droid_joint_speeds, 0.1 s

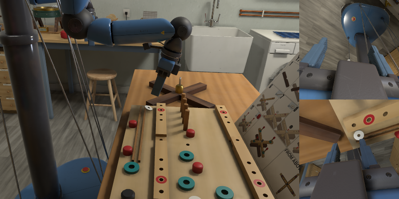R joints 19 -8 103 2 -111 16, 308 -287 96, -26 13 -96, -56 -83 4, 46. L joints -7 -46 141 0 -96 7, 165 205 176, 0 0 -100, 0 -100 0, 94. Torso joints 840. Base. Camera -48 -1035 438, 36 83 -42, 92 -39 3

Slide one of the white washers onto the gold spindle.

[0.19, -0.07, -0.01, -0.11, -0.09, -0.77, 0.51, -0.02, -0.01, 0.00, 0.00, 0.01, 0.02, 0.00, 0.000, 0.000, 0.000, 0.00]
